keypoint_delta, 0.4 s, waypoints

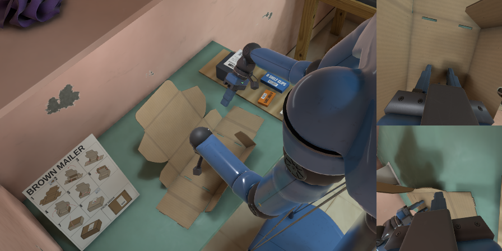R 33 1132 909, -50 76 -42, 58 65 48, 0. L -25 1178 675, 14 97 20, 82 0 -58, 40. Base. Camera 1195, -8 81 58, 99 10 0

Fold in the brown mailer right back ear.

R446519488490505520499509522 L499512499502500500502500500 B500500500
